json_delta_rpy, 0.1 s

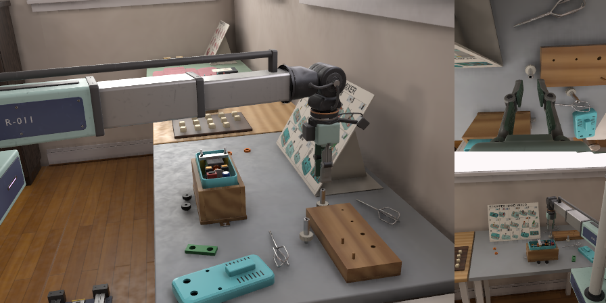R 842 174 105, 0 0 -100, 1 -100 0, 27. Base. Camera 493 -791 562, 12 93 -36, 99 -14 -5

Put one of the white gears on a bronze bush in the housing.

{"arm": {"position": {"x": 0.7, "y": -0.4, "z": -1.9}}}
